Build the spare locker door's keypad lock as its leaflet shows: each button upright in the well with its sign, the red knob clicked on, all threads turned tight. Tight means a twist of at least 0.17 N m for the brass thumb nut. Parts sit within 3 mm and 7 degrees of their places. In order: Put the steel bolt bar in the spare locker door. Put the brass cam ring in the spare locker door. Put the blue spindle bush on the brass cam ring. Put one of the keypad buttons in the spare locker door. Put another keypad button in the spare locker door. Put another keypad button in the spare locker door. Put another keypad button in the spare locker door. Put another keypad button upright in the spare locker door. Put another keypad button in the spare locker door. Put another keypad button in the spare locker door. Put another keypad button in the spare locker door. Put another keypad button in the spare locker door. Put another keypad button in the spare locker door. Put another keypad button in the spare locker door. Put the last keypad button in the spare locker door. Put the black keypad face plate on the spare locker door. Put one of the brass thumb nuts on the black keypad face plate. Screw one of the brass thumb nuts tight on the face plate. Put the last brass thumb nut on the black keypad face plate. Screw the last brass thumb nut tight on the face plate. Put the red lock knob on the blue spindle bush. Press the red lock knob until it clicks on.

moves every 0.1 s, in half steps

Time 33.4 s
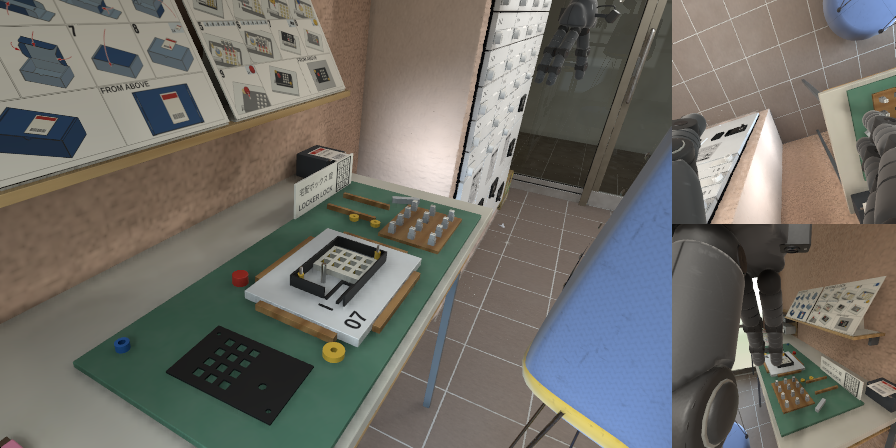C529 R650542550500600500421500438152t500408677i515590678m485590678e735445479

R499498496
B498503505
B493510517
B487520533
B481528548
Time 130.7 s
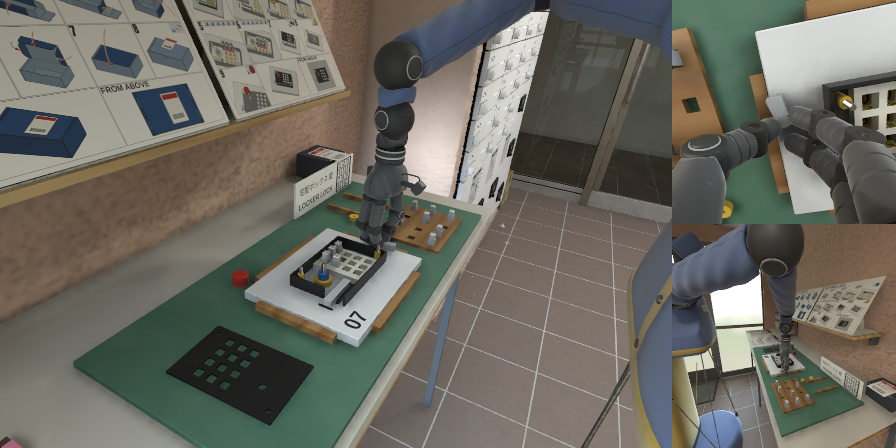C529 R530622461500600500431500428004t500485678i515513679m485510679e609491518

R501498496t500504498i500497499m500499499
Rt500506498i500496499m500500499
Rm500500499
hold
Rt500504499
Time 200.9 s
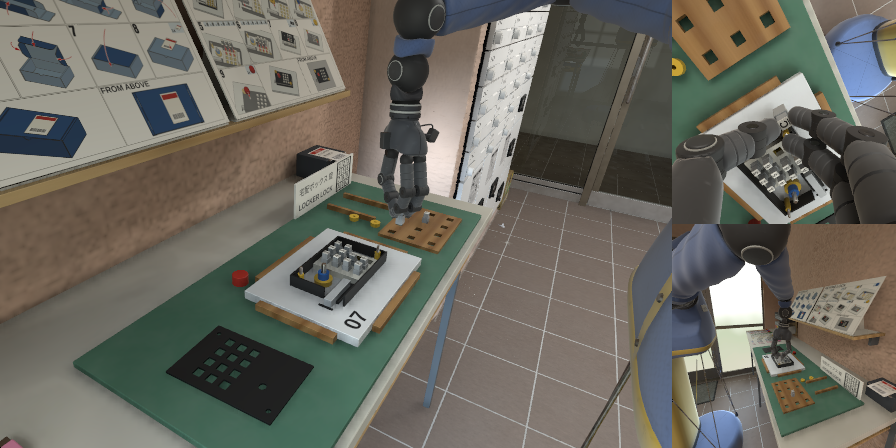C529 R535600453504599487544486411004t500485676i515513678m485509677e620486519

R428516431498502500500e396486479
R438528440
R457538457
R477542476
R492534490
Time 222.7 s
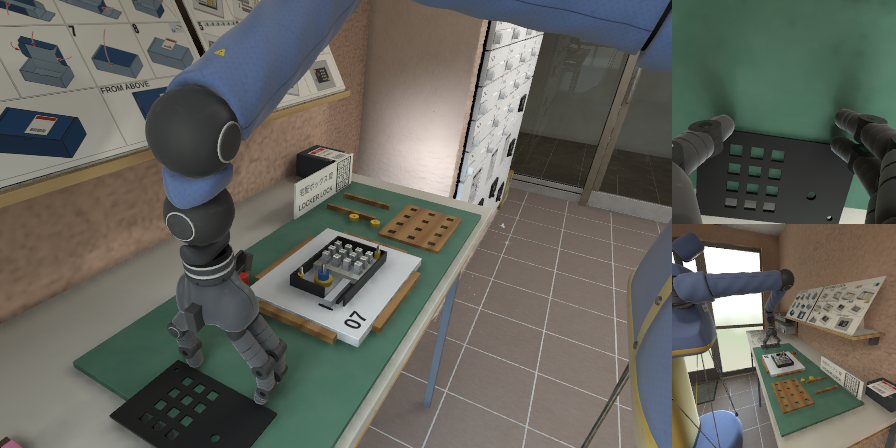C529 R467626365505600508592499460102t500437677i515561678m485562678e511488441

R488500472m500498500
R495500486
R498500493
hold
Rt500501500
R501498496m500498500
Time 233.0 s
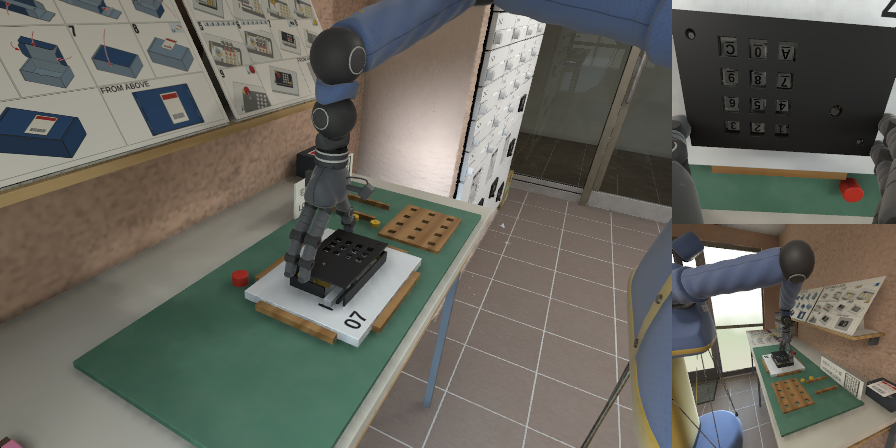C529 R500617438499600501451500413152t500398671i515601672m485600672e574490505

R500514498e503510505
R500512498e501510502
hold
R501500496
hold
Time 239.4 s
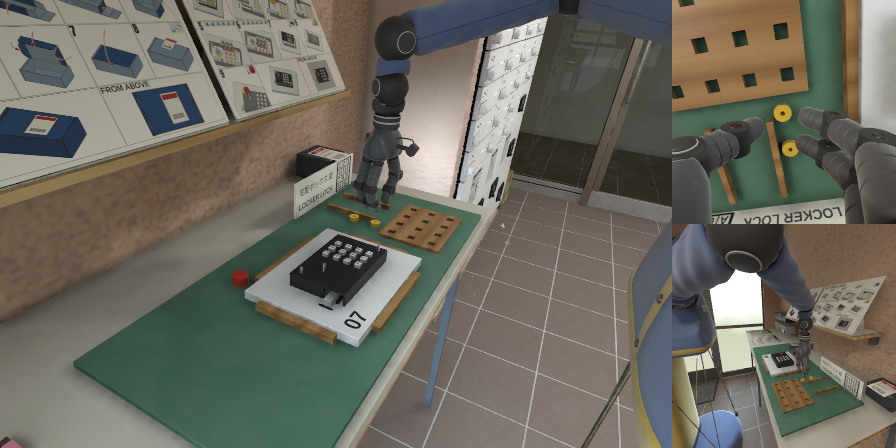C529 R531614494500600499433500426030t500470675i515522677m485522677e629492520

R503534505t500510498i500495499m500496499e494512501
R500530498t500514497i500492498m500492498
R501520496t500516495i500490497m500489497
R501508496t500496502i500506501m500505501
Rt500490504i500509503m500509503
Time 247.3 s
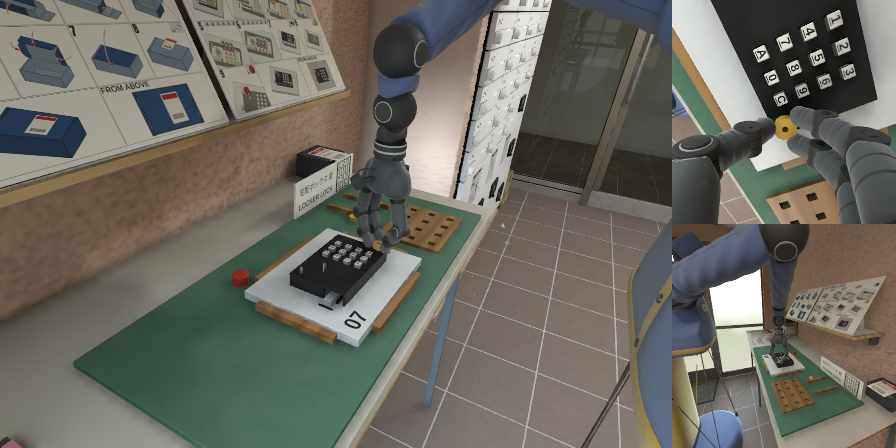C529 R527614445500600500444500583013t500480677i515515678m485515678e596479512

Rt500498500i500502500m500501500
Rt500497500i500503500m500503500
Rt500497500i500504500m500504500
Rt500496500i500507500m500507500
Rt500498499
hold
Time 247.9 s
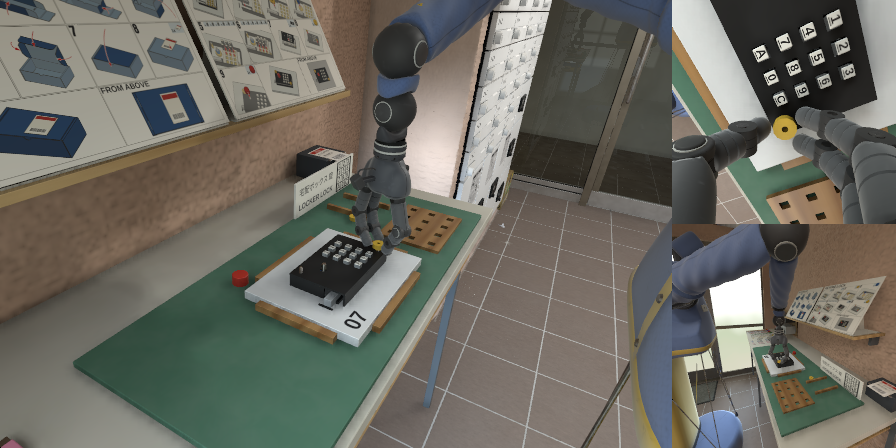C529 R527614445500600500444500583024t500475677i515522678m485521678e596479512

Rm500502500
hold
R501494496500500502500
R500490498497500503500
R502492499492498508500
R504496499487498513500
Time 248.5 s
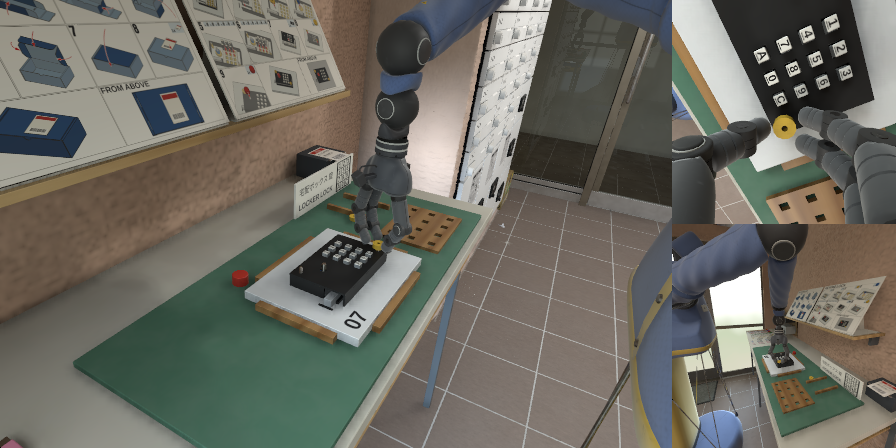C529 R527613445497600497444501583026t500475676i515523678m485523678e601480514

R506498501485498513500
R504498499489498510500
R500500498494500507500t500501500i500499500
R499502496497500503500t500504499i500497499m500497499
Rt500501500i500499500m500499500
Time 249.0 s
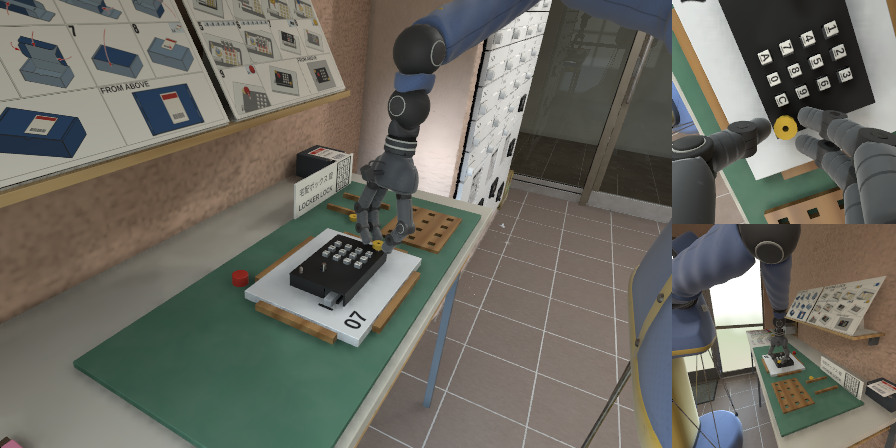C529 R528614445489599489443503582024t500476676i515523678m485523678e613485517

R500500498t500503499i500498499m500497499
R500500498t500499501i500501501m500501501
hold
R500498498
hold
hold
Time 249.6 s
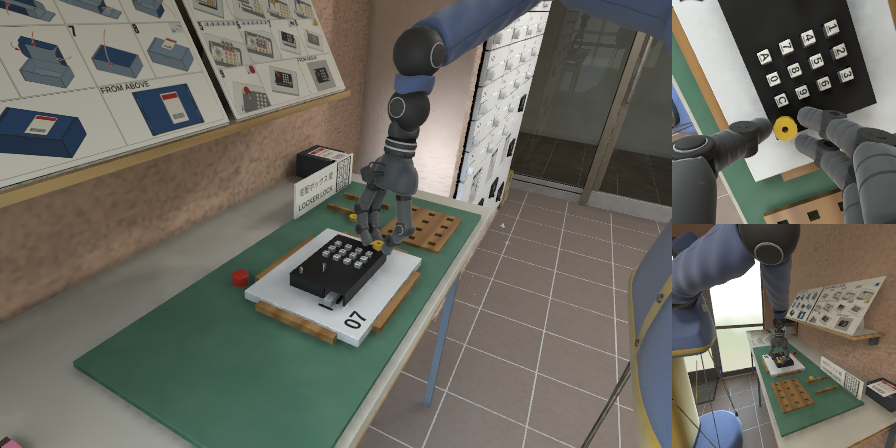C529 R528614445489599489443503582024t500476677i515523678m485523678e613486518

R501498496500504500500t500505500i500494500m500495500
R501498496499514498500
R501498496495546495500t500505500i500494500m500495500
R499498496492578490500t500502499i500499499m500499499e505508503
R499498498490592489500t500504498i500498499m500498499
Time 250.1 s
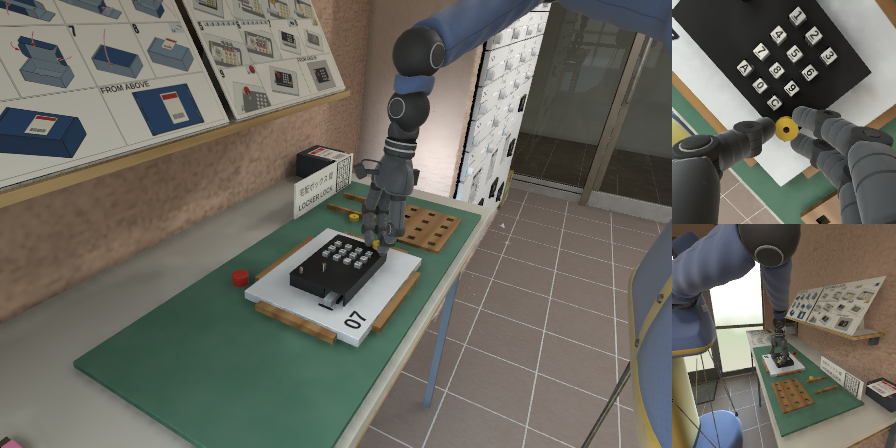C529 R528614445489599488482510598016t500480677i515518678m485518678e613487518

R499496498490592489500t500507497i500496498m500496498e506508501
R500496498490592489500m500495498
R499498498491594487500t500508497i500495498
R499498498491594487500m500495499e503510503
R499496498490592489500i500496499
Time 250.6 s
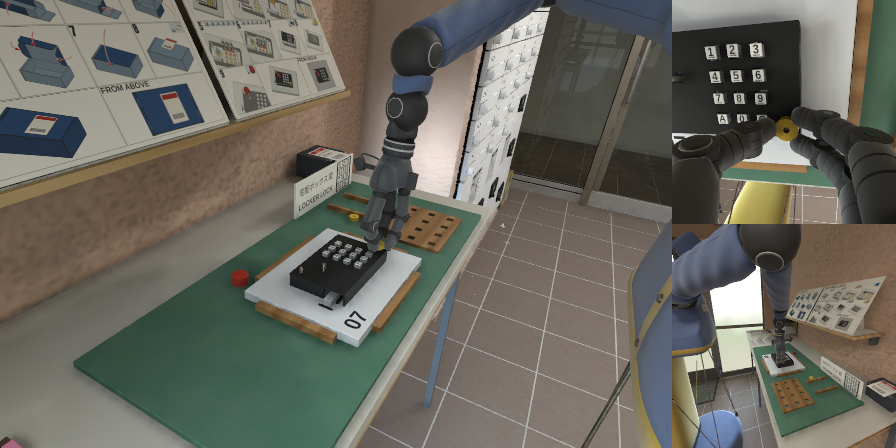C529 R527614445489599488565516575013t500481676i515516677m485517678e613489518

R500496498490592489500e510506502
R500498498490592489500m500495498
R500498498491592487500
R500498498491594487500e505510503
R500498498490594489500
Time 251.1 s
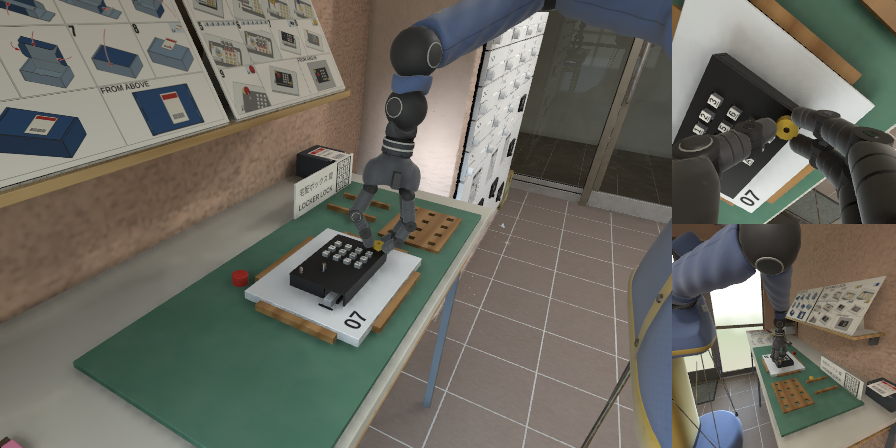C529 R527614446489599488599510496013t500481676i515517677m485517678e614491519

R500498498490592489500
R502498499490592489500e510510502
R502498499491594487500
R502498499491594487500
R503498497490592489500e510510502
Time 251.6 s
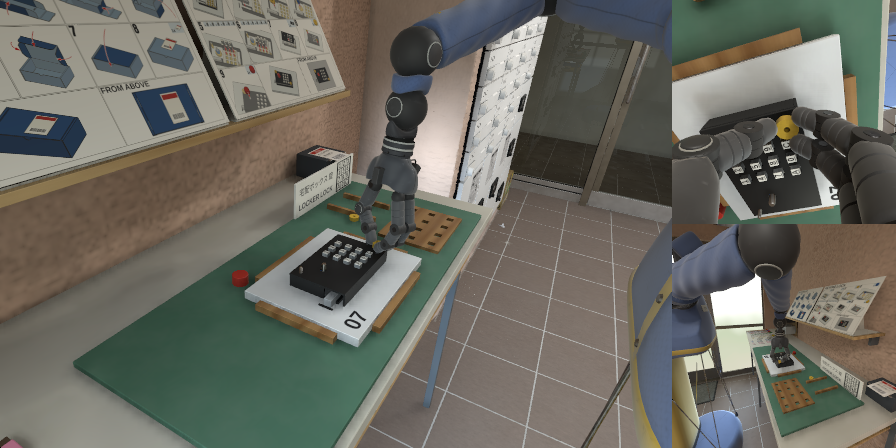C529 R527614446489599489560497420013t500482676i515517678m485517678e615493519

R503498497490592489500
R503498497490594489500e508510502
R503498497488594489500
R501498496488592489500e512510503
R501498496490592489500
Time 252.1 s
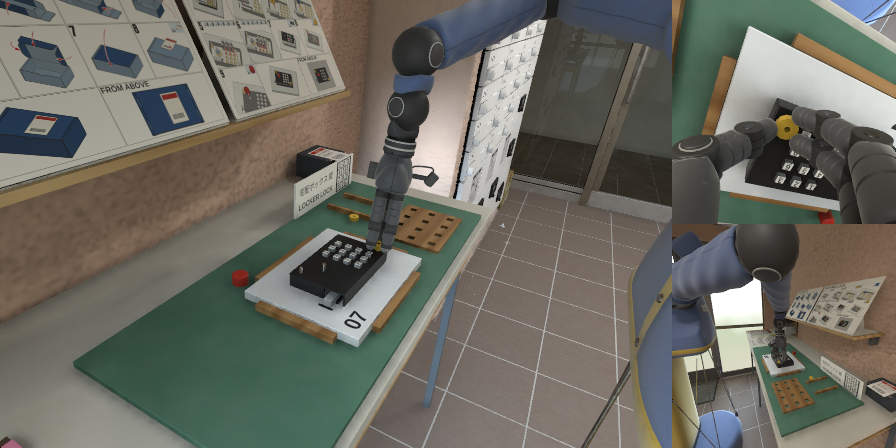C529 R528614446489599489476486404012t500482676i515517678m485517677e616495519

R501498494491594487500
R501498494488594489500e506510499
R501498496490594489500
R501498496490592489500
R499498496490592489500e506510501
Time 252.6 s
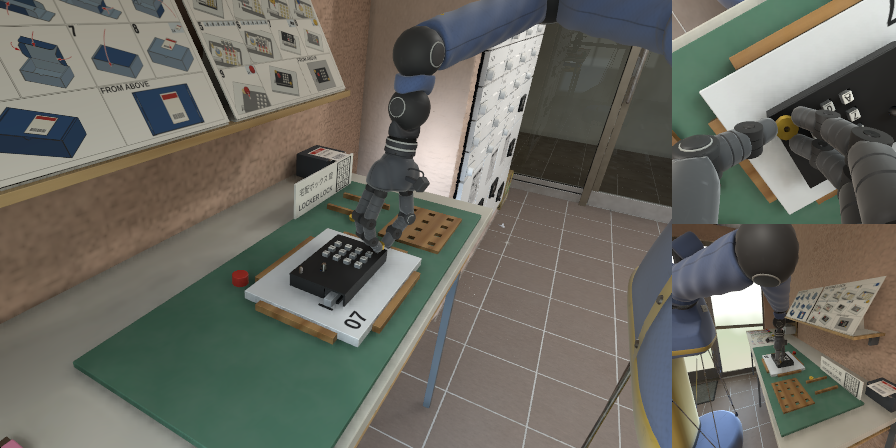C529 R528614446489599489410486460012t500482676i515517678m485517677e617497520

R499500496490594489500
R499498496490594489500e506506501
R499498496488594489500t500504499i500497499m500497499
R499498496488594489500t500501500i500499500m500499500
R499498496492582490500t500499500i500501500m500501500e507508504
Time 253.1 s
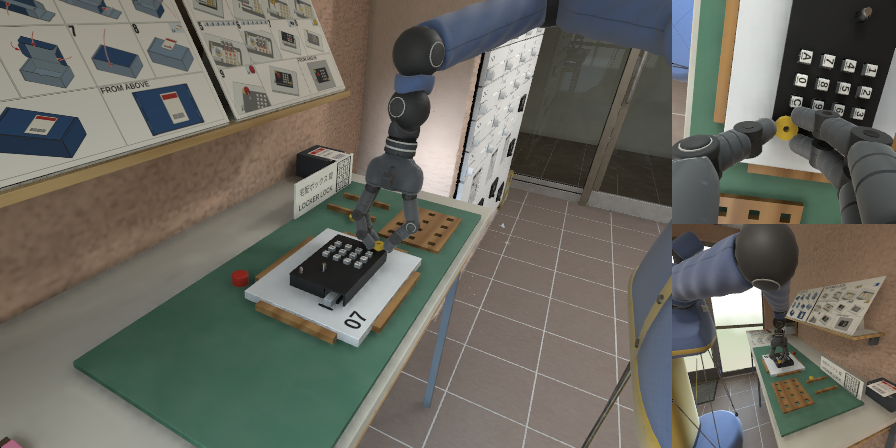C529 R528614445489599488411496545014t500480676i515516678m485517677e617499520

R500500498495548495500t500498499i500503500m500503500
R500498498500504500500t500498499i500504500m500504500
R500498498505454505500m500503500e506500501
R500498498510420511500t500499500i500502500
R500498498510408511500i500502500e504494501
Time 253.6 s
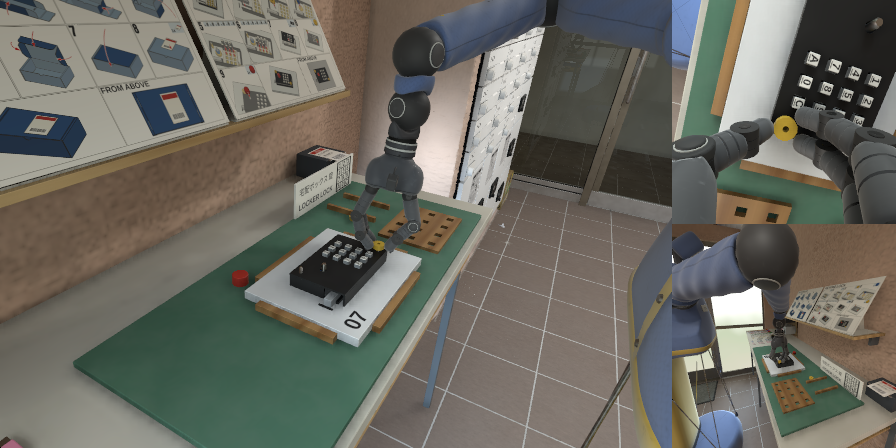C529 R528615445489599489402491519020t500478676i515520678m485520677e617499520

R500496498510406511500m500501500
R498496500510406511500t500499501m500501501e504494501
R500498498510408511500
R500498498511408513500i500501500e504494499
R500498498511406513500t500499500m500501500
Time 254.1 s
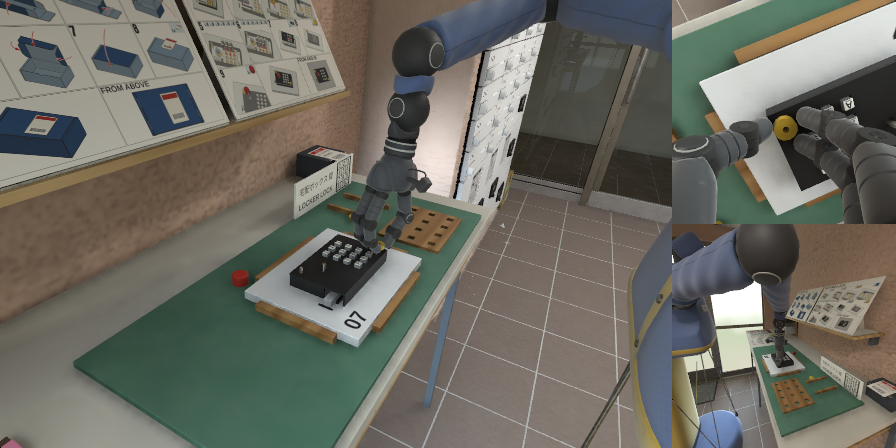C529 R528615446489599489425484435022t500477676i515522678m485522678e617497520

R500496498510406511500
R499496498510408511500e504494501
R499496498510408511500
R499496498512408511500
R499498498512408511500e500496500
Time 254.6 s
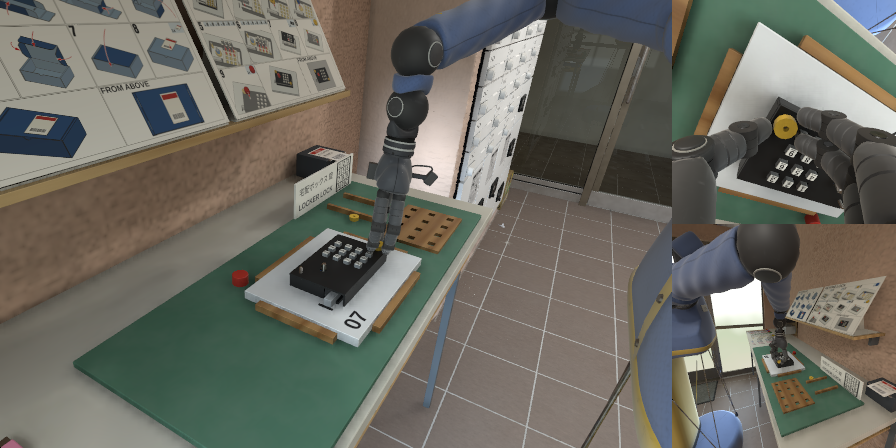C529 R527614446489599489504489401024t500476676i515522678m485522678e616495519

R499498498510408511500
R499498496510408511500e502494500
R499496496509408513500
R499496496509406513500e502492499
R501498496510406511500
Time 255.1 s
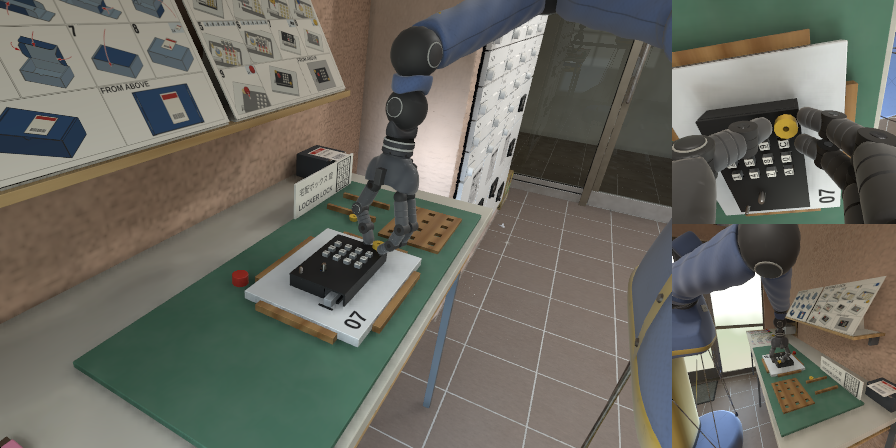C529 R527614446489599488580501440024t500476676i515522678m485522678e615493519

R501496496510408511500
R501498496509408513500e504496499
R501498496509408513500
R501496496512408511500
R501496496512408511500e502494500
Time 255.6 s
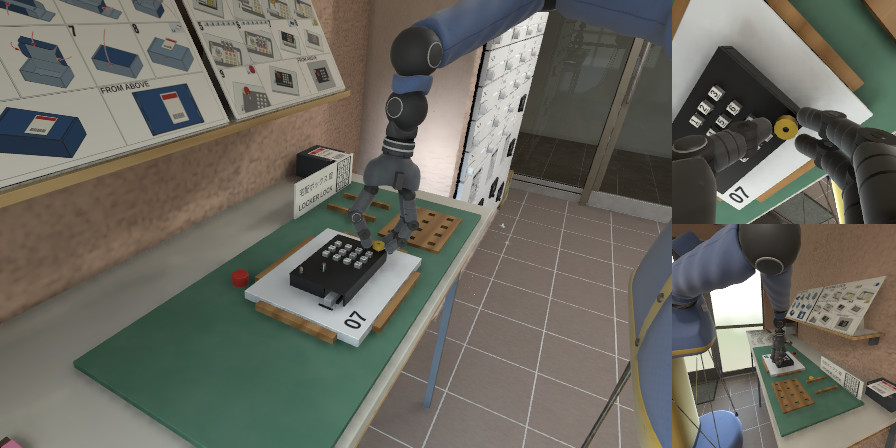C529 R527614445490599489596513524024t500476676i515522678m485522678e614491519

R501496496510408511500
R501498494510408511500e504494501
R503498495509408513500
R503498497509408513500e506494499
R502498499510408511500
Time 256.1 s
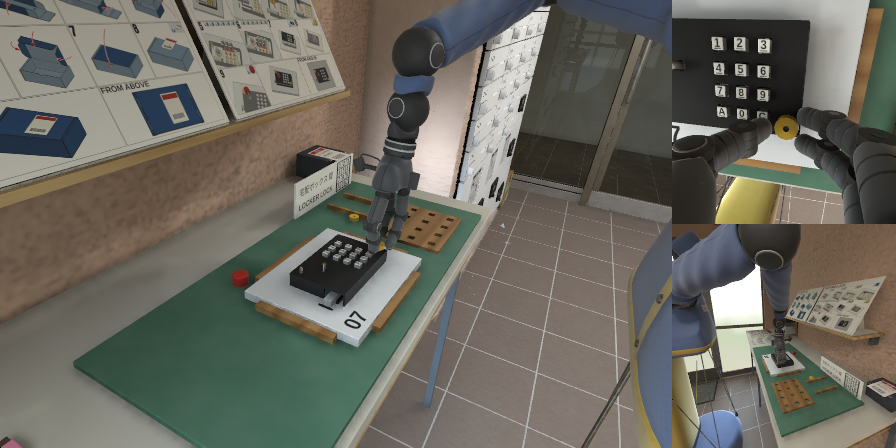C529 R527614445489599488541515590024t500476676i515522678m485522678e614488518

R500496498510408511500
R503498497510408511500e506496501
R503498497509406513500
R502498499511406513500e504494499
R502498499508424508500
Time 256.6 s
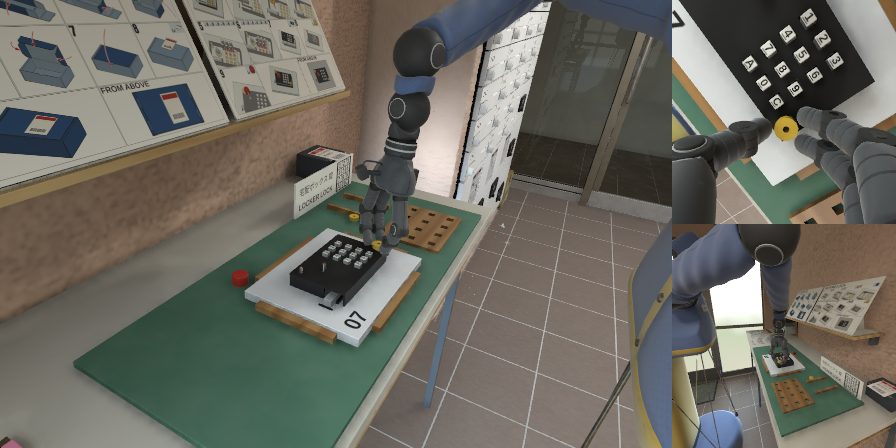C529 R528614445489599489457506590024t500476676i515522678m485522678e613486518

R500496498505462503500
R500496498501490502500
hold
hold
R500498498500506498500t500504500i500496500m500495500
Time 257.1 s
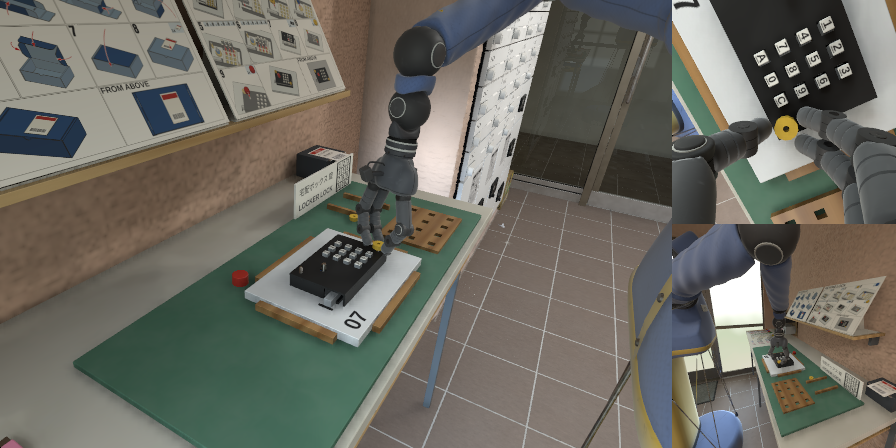C529 R528614445489599489448504585024t500476676i515522678m485522678e613486518

R500498498499516498500
R499498496495546495500t500504500i500496500
R499496496492578492500t500499500i500496500m500496500e506508501
R499496498490590489500t500502500i500499500m500499500
R499498498490592489500t500505498i500498499m500497499
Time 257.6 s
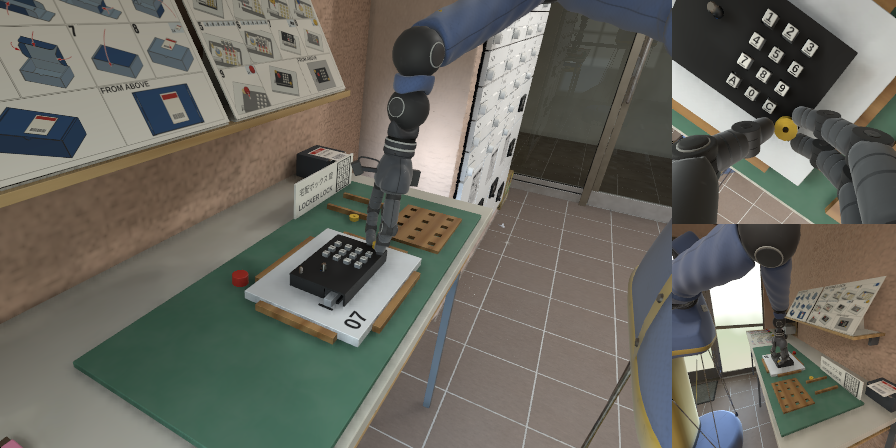C529 R527614445489599488505512599017t500479677i515517678m485518678e613487518

R501498496491592487500t500508497i500497499m500495498e505510503
R501498496491592487500
R499496498490592489500t500507498i500496499m500496499e508508502
R498498500490592489500
R498498500490592489500m500496499
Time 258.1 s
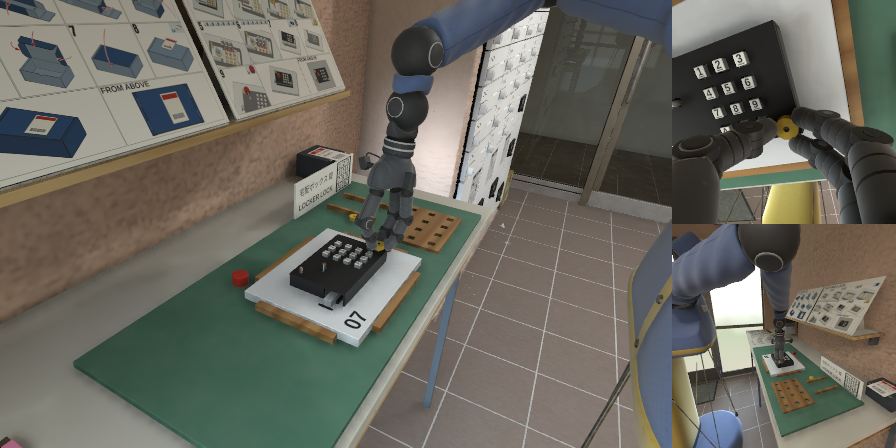C529 R527614445489599488580516557012t500482676i515517677m485516678e614489518

R500498498491594487500t500506498i500496498m500495498e505510503
R500498498491594487500
R500498498491594487500e504508501
R500498500490594489500
R502498499490592489500
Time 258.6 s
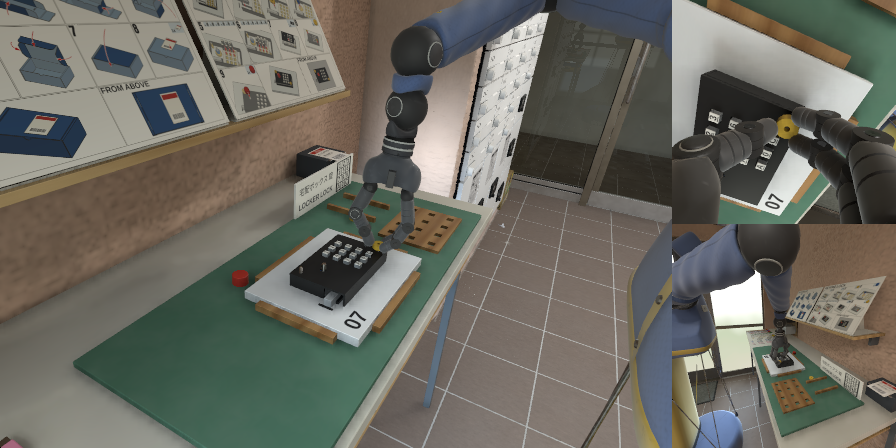C529 R527614446489599488596507472012t500482676i515517677m485516678e615491519

R502498499491592487500e507508504
R502500499491592487500
R502500499491592487500e504508501
R502500499490592489500
R503500497490592489500
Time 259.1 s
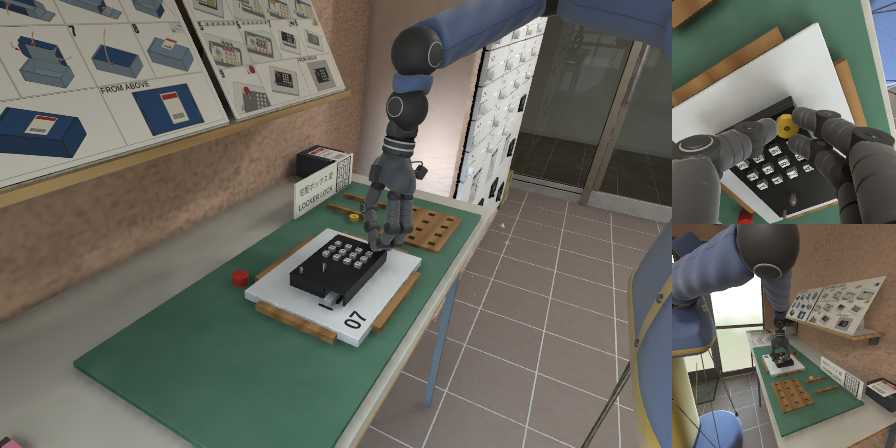C529 R527614446489599489540494408011t500482675i515517677m485515677e616493519

R503500497491592487500e507510504
R503500497491592487500
R501500494490592489500e506508501
R501500494490592489500
R501500494488592489500
